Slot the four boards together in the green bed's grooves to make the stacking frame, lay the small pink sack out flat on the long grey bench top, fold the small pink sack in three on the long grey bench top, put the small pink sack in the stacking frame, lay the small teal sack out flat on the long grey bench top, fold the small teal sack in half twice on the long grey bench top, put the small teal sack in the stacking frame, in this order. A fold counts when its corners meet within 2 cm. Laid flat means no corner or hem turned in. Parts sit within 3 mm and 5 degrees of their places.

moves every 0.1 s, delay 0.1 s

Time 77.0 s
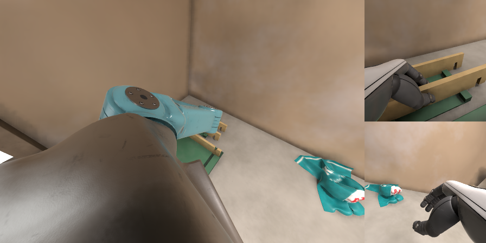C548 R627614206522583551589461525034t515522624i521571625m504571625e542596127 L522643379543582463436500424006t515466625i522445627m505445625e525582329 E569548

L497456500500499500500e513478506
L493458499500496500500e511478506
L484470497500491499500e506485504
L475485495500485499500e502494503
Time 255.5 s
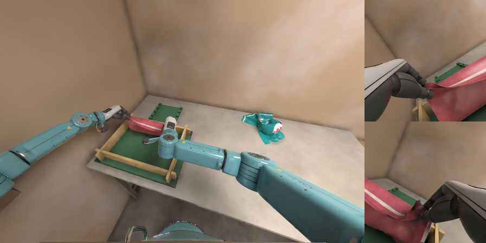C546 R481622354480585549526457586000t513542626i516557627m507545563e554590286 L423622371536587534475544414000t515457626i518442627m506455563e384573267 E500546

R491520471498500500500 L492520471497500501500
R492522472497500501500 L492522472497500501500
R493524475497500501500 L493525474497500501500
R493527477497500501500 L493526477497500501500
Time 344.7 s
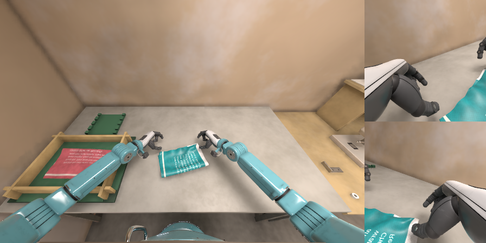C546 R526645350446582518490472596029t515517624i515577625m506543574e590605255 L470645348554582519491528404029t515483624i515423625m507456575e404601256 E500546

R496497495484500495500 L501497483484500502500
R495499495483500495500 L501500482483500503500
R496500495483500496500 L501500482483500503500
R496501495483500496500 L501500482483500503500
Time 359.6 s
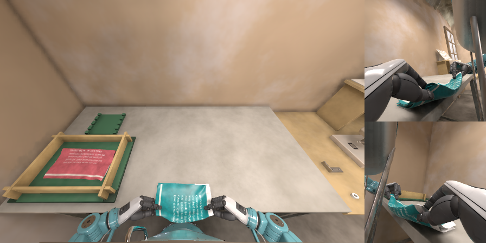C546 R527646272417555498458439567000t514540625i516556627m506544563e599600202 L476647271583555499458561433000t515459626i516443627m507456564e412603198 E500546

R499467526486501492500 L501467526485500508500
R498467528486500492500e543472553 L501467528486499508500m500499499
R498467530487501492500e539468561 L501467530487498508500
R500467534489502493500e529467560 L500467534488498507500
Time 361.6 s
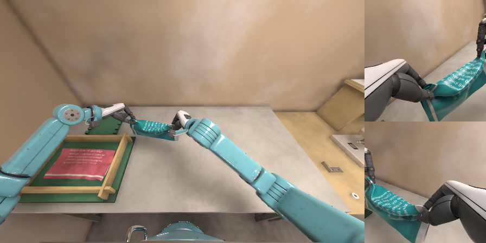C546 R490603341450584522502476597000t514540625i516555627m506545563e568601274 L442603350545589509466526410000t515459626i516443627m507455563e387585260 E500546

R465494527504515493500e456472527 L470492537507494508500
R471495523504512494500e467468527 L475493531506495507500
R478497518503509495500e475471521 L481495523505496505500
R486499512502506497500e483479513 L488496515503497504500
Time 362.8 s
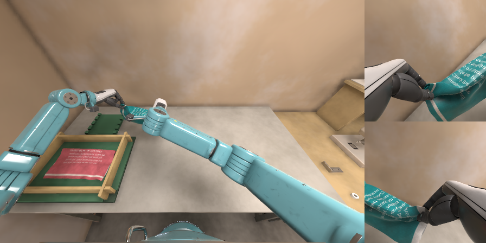C546 R471598358472586542527465590000t514540625i516555627m506545563e543584288 L424598372529592526473534410000t515459626i516443627m507455563e391580270 E500546

hold
hold
hold
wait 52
Le504504500
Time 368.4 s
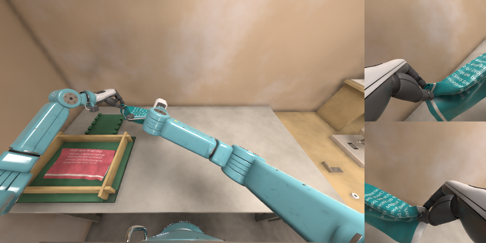C546 R471598358472586542527465590000t514540625i516555627m506545563e544584288 L424598372529592526473534410000t515459626i516443627m507455563e391580270 E500546

Le512511502
L500500500e519517504
Le523519505
Le525518506
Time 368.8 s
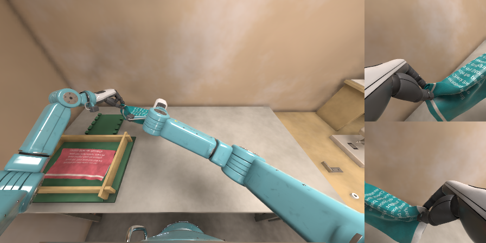C546 R471599358472586542527465590000t514540625i516555627m506545563e544584288 L424598373529592526473534410000t515459626i516443627m507455563e395584271 E500546

Le527516507
Le528513508
Le522509506
hold
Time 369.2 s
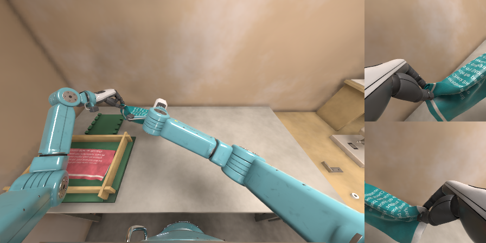C546 R471598358472586542527465590000t514540625i516555627m506545563e544584288 L424598372529592526473534410000t515459626i516443627m507455563e406591274 E500546

hold
hold
hold
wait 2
L500500500 B500501502
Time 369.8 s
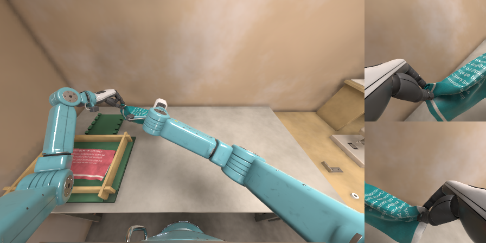C546 R471599358472586542527465590000t514540625i516555627m506545563e544584288 L424598373528592526473534410000t515459626i516443627m507455563e409592275 E500546

B500509511
B499523527
B498539543
B496550555
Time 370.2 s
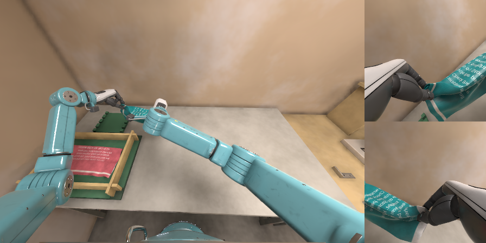C546 R470599358471586542527466590000t514540625i516555627m506545563e546584287 L424598372528592526473534410000t515459626i516443627m507455563e411592276 E500546

B496555561
B496553560
B497547553
B497537542
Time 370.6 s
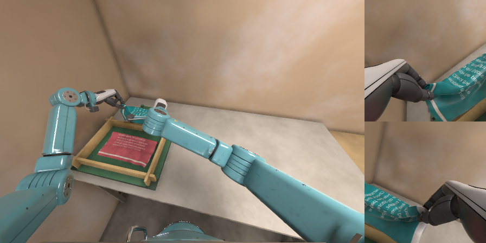C546 R471599358472586542527465590000t514540625i516555627m506545563e544584288 L424598372529592526473534410000t515459626i516443627m507455563e409592275 E500546

B498523526
hold
hold
hold
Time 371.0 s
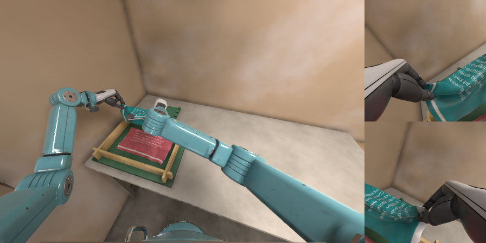C546 R471599359472587542527465590000t514540625i516555627m506545563e545584289 L424599373529592526473534410000t515459626i516443627m507455563e410592275 E500546

hold
hold
hold
hold
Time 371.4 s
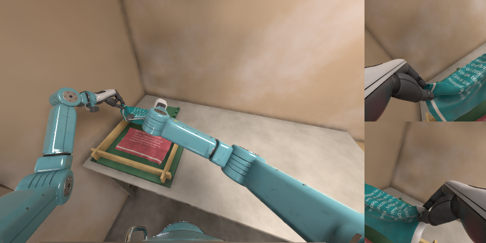C546 R471599358472586542527465590000t514540625i516555627m506545563e544584288 L424598373529592526473534410000t515459626i516443627m507455563e409592275 E500546

hold
hold
hold
hold
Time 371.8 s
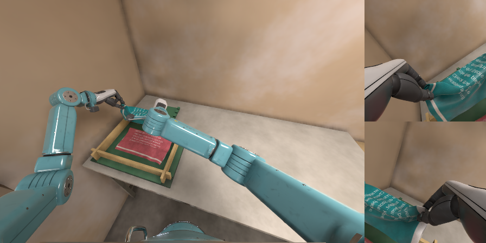C546 R471599358472586542527465590000t514540625i516555627m506545563e544584288 L424598373528592526473534410000t515459626i516443627m507455563e409592275 E500546

hold
hold
hold
hold
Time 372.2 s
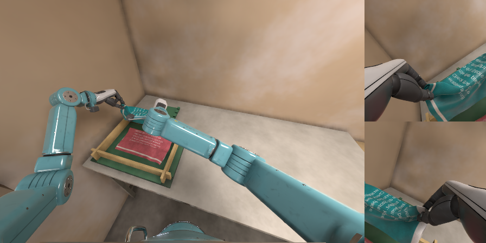C546 R471599358472586542527465590000t514540625i516555627m506545563e544584288 L424598373528592526473534410000t515459626i516443627m507455563e409592275 E500546

hold
hold
hold
hold
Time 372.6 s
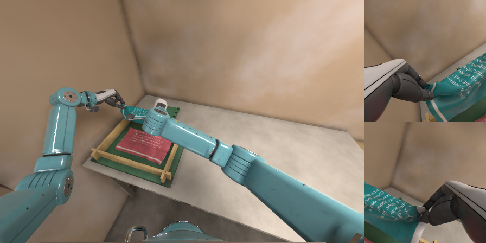C546 R471599358472586542527465590000t514540625i516555627m506545563e544584288 L424598373528592526473534410000t515459626i516443627m507455563e409592275 E500546

hold
hold
hold
hold
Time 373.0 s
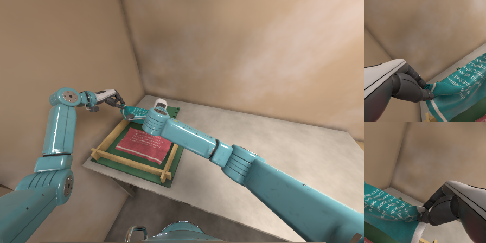C546 R471599358472586542527465590000t514540625i516555627m506545563e544584288 L424598373528592526473534410000t515459626i516443627m507455563e409592275 E500546

hold
R501506501501500500500e504498503 L502506501501500500500
R504513502502500499500e509497505 L504513503502500499500
R507522505504500499500e513497506 L506523505504500499500
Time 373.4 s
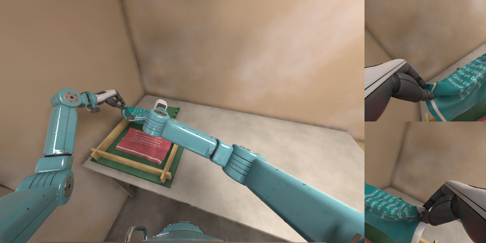C546 R471600359472586543527464589000t514540625i516555627m506545563e544584289 L425600373529592527473535410000t515459626i516443627m507455563e409592275 E500546

R508529506505500499500e513496506 L508529507506500499500
R509533506505501498500e511496505 L508533506505500498500
R508532503504501498500e507496504 L507531503505500498500
R502527495e503497502 L502528495
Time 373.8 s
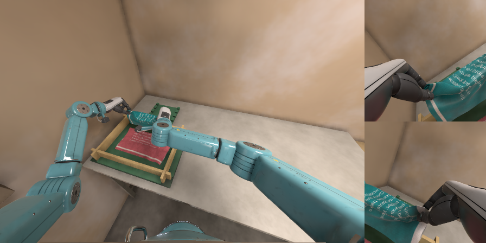C546 R474612361474583549527458587000t514540625i516555627m506545563e549583291 L428612375531589533474542413000t515459626i516443627m507455563e413597272 E500546

R498522487e500499500 L497522487
R494516479e498504497 L493516480
R492513475499500500500e497508494 L492513475499500501500
R491514473497500501500e497510492 L492514473497500501500
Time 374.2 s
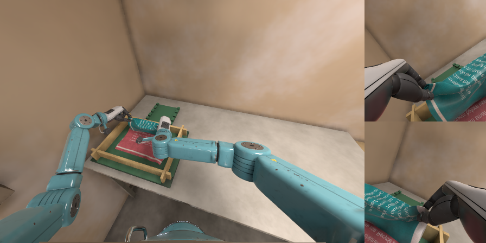C546 R474620356475583550527457586000t514540625i516555627m506545563e549583291 L427620371531588535474543414000t515459626i516443627m507455563e414602265 E500546

R492516472496500501500 L492516473496500501500
R492518473494500501500 L492519474495500501500
R492521475493500502500 L492520475494500502500
R493523477493500502500 L492522477493501502500
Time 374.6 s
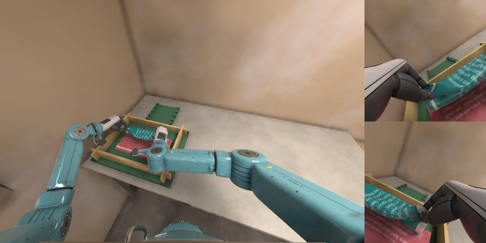C546 R470628343473586544527463589000t514540625i516555627m506545563e548587287 L423628358529591530473538411000t515459626i516443627m507455563e411605255 E500546

R494524478493500502500 L493524478492501502500
R494524480493500502500 L494524481492500502500
R495523483493500502500 L495523484493500502500
R496520488494500502500 L496520488494500502500
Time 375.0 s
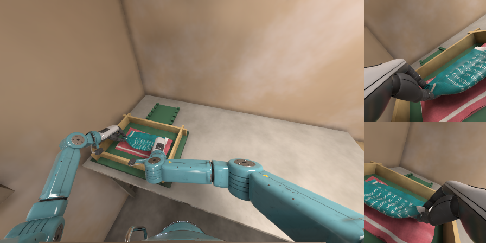C546 R467638334470589535528473592000t514540625i516555627m506545563e546592282 L420638349527594519472527408000t515459626i516443627m507455563e409606249 E500546

R498516492495500501500 L497517491495500502500
R499512494496500501500 L498512495496500502500
R499507497 L499507497
L500503499
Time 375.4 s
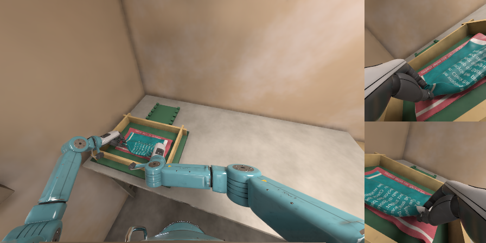C546 R466645330468590529529480594000t514540625i516555627m506545563e545595279 L419644345525596513471520406000t515460626i516443627m507455563e409606247 E500546

R500501499499500500500
hold
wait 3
Rt502509496i501489496m500500502 Lt501490496i502512495m500501503
Rt502496499i500503499m500499504 L499500499t500504498i500499498m500502507
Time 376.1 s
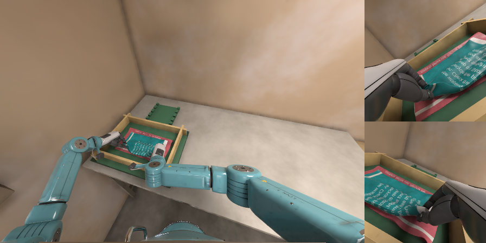C546 R466645330468590529529481594000t514540625i516555627m506545563e545595279 L419645345524596513471520406000t515460626i516443627m507455563e409607247 E500546

Rt501487499i499513499m500497508 Lt500514499i499487500m500501510
Rt501485499i499515499m500499509 Lt500515499i499488499m500501505
Lt500514499i499489499m500500502
Rt500494500i499505500 Lt500506500i500497499m499500502
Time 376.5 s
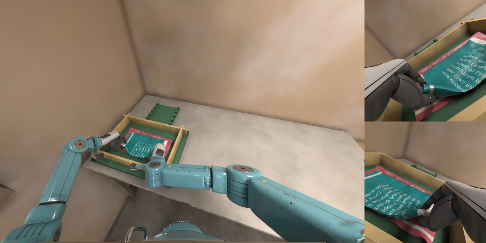C546 R466645330468590529529481594008t515531624i516564625m506543570e545595279 L419645345524596513471520406009t515470625i515435626m507456571e409607247 E500546

Rm500500502 Lt500501500
Ri500499500
R499500499t500501500 L500500499m500500502
R499500498
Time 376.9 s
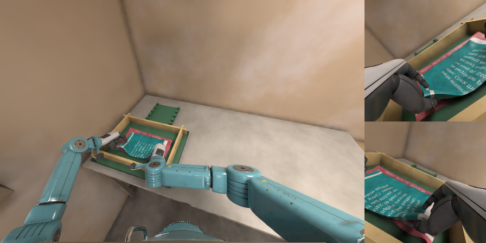C546 R466645330468590528529481594017t515525624i515569625m507543574e545595279 L419645344524596513471520406016t515475624i515431625m506456573e408607246 E500546

R499500498 L499500498
R499500498 L499500498
R499500498 L500500498
R499500498 L500500498
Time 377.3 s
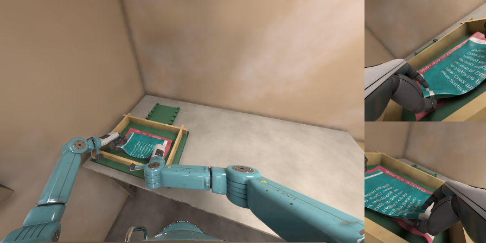C546 R465645329468590528529481594016t515525624i515569625m507543574e545595279 L419645344524596513471520406016t515475624i515431625m506457574e408607246 E500546

R500500498 L499500498
R499499497 L499499497499500500500
R498496494497500501500 L498497494496500501500
R497493490494500502500 L497493491493500502500
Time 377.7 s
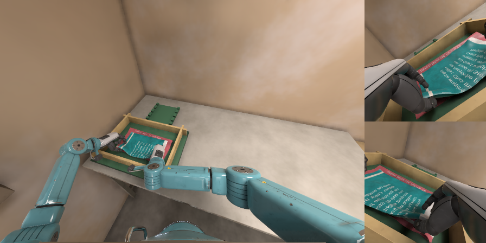C546 R465645328468591528529481594016t515525624i515569625m507543574e544596278 L418645342524596512471519406016t515475624i515431625m506457574e408607245 E500546

R498487491493500502500 L497487491493500502500
R498481494495500502500 L498481493495500501500
R500472499e504492509 L499473498e495496505
R503467502499500500500e506484517 L499466504499500501500
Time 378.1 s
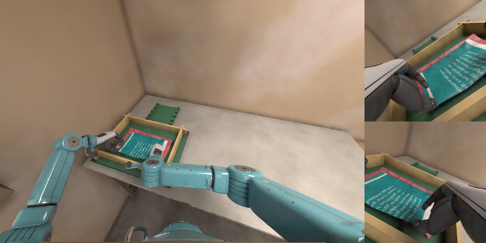C546 R464640325465591521529489595016t515525624i515569625m507543574e546595279 L417640339522597504471511405016t515475624i515431625m506457574e405605245 E500546

R512465510e513478524 L496464516
R521467518e521477525 L493467526500500502500
R528471525e528477523 L491471535501500502500
R531475526e530480518 L489474538501500503500
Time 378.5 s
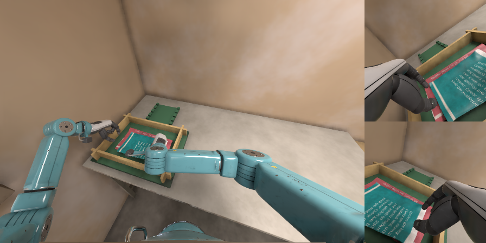C546 R470624330465592521529490595016t515525624i515569625m507543574e551588288 L415624347520598504471510405016t515475624i515431625m506457574e402601253 E500546

R525481521e524486511 L491480531
R516488513 L494488520
R508494506 L497495510501499501500
hold
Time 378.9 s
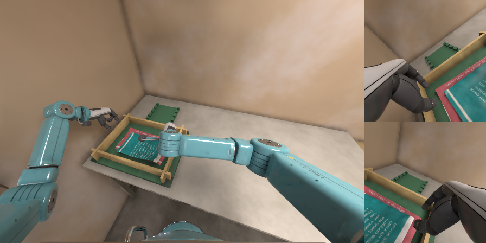C546 R480617337465592520529490595016t515525624i515569625m507543574e561581293 L411617358518598504470509405016t515475624i515431625m506457574e402594266 E500546

hold
hold
R502495497t500496500i500503500 L501495498t500503500i500497500
R505489493t500491500i500508500 L503488495t500508500i500492500
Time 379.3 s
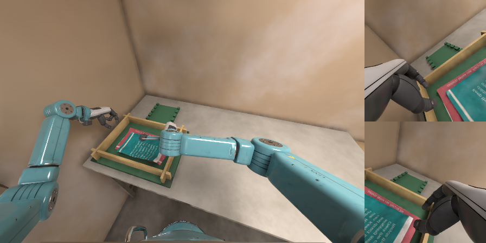C546 R480617337465592520529490595016t515525624i515569625m507543574e562581293 L412617359517598505471510405016t515475624i515431625m506457574e402594267 E500546

R509480488 L504480492t500508500
R511473484 L505473490
R512470481e510491506 L506470489
R513470481e509489506 L506470488
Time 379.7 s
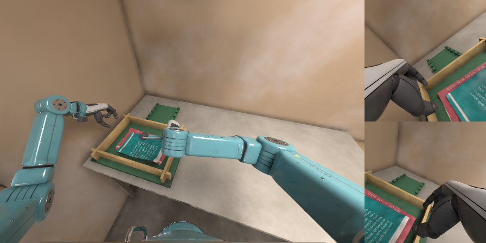C546 R484608332465591520529490595028t515517624i515576625m507543574e565580294 L413607355517598506471510405027t515482624i515423625m506457574e400593266 E500546

R512472483 L506472489
R510475486 L505475491
R507483490 L503483494
R504490494 L501490497
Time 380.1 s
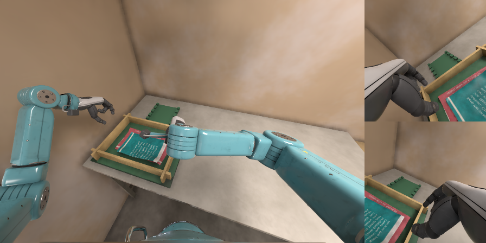C546 R488596325465591521529490595028t515517624i515577625m507543574e568576296 L416596351517598506471510405028t515483624i515423625m506457574e398591267 E500546

R502495497 L501496498
hold
L500500500
hold
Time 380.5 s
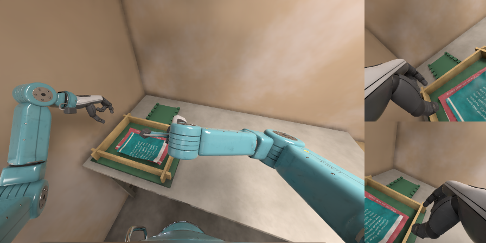C546 R489595324465592520529490595028t515517624i515577625m507543574e568576296 L416595350517598505471510405028t515483624i515423625m506457574e398590267 E500546

hold
hold
hold
hold
